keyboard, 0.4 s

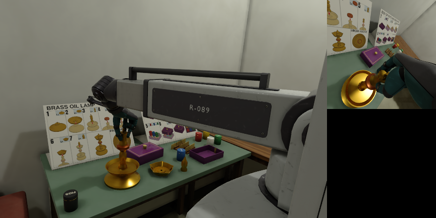R -146 295 765, 0 100 0, 48 0 88, 25, tips 10 27 121, 25 67 124, 6 67 123, -8 29 65, -17 32 56. Base. Camera 493, 1 22 97, 100 -6 0

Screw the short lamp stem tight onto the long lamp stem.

> z22 thumb 3 -9 1 index -1 13 0 middle 0 12 0 ring -1 1 10 little 0 -1 8
